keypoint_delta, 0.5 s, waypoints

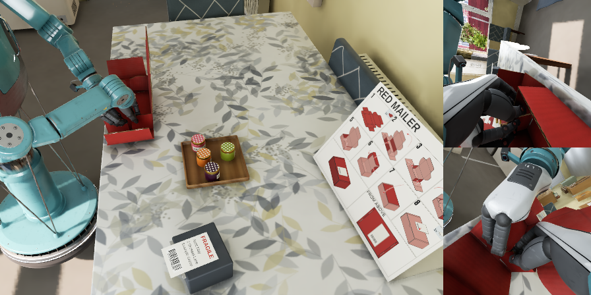R -295 774 897, 18 98 4, -17 -1 99, 0, tips 14 41 124, 19 53 125, 5 53 124. L -340 777 888, 55 83 10, -19 1 98, 0, tips 17 -41 124, 22 -53 125, 3 -53 126. Base. Camera 831, -1 71 70, 100 1 0

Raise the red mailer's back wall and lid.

R500503500497500500497500500t508520492i501483492m500495498 L501502501500499510504499491t500508500i501492500m500492500 B500500500
